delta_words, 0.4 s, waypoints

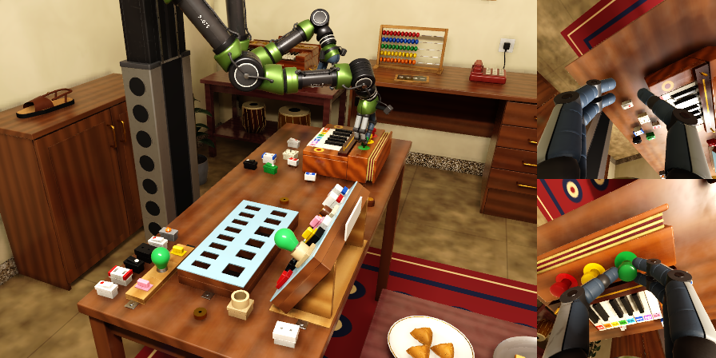R 318 579 1442, -1 100 1, -62 0 -79, 17, tips 0 -18 145, 12 16 146, -12 16 146. L 231 494 1784, 0 100 0, 54 0 -84, 30, tips 0 24 145, 12 -23 146, -12 -23 146. Base. Camera 1511, 0 45 89, 100 0 0

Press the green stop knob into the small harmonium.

R left 1 down 8 tipaway 0 close 14t500513495i500490497m500488495 L right 0 tipaway 0 open 1t500500500i500500500m500500500 B500500500
